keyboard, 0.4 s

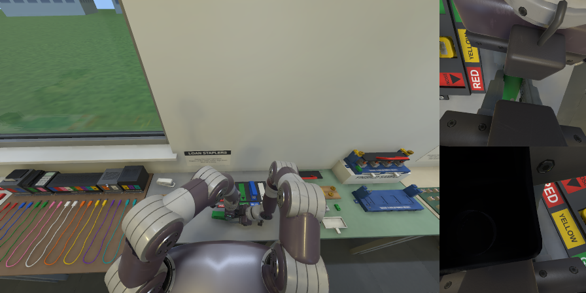R 67 874 310, -72 69 11, 15 -1 99, 33. L 50 835 313, -2 100 0, -14 0 -99, 28. Base. Camera 893, 0 70 71, 100 0 0

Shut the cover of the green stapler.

R> r1 z13 L> a1 r4 z17
